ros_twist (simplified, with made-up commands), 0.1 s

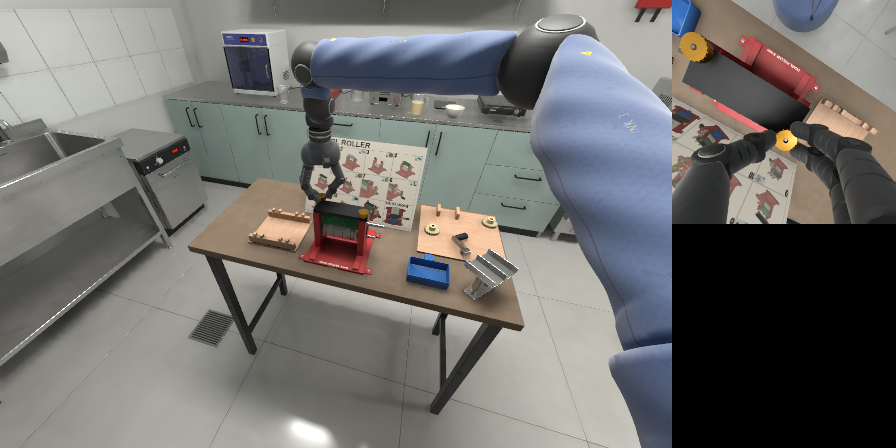R 846 69 194, 1 0 -100, -22 97 0, 15, tips 0 -20 176, 15 17 177, -15 18 177. Base. Head 2 39. Camera 143 0 648, 77 3 -63, 4 -100 0

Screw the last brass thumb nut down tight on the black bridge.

twist: {linear: {x: -0.005, y: -0.001, z: 0.005}, angular: {x: 0.01, y: 0.00, z: -1.78}}
gripper: {position: 0.001}
thumb: {thumb_x: 0.000, thumb_y: 0.000, thumb_z: 0.000}
index: {index_x: 0.000, index_y: 0.000, index_z: 0.000}
middle: {middle_x: 0.000, middle_y: 0.000, middle_z: 0.000}
cmd_vel: {linear: {x: 0.000, y: 0.000}, angular: {z: 0.00}}
head: {pan: 0.00, tilt: 0.00}
